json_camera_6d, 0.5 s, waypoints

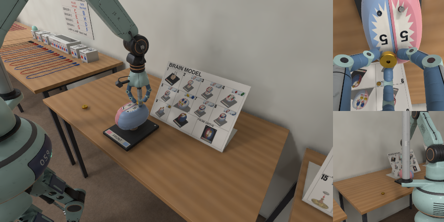R -120 -44 816, -3 81 59, -19 -58 79, 34, tips 0 -25 147, 22 12 146, -22 12 147. Base. Camera 598, 4 -81 -58
{"arm": {"position": [-0.120, -0.044, 0.816], "rotation": [-0.981, 0.090, -0.174, -0.193, -0.584, 0.789], "gripper": 0.034, "thumb": [0.000, -0.025, 0.147], "index": [0.022, 0.012, 0.146], "middle": [-0.022, 0.012, 0.147]}, "base": [0.000, 0.000, 0.000]}

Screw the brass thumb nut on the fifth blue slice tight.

{"arm": {"position": [-0.120, -0.044, 0.816], "rotation": [-0.199, 0.571, -0.796, -0.980, -0.140, 0.144], "gripper": 0.034, "thumb": [0.000, -0.025, 0.147], "index": [0.022, 0.012, 0.146], "middle": [-0.022, 0.012, 0.147]}, "base": [0.000, 0.000, 0.000]}
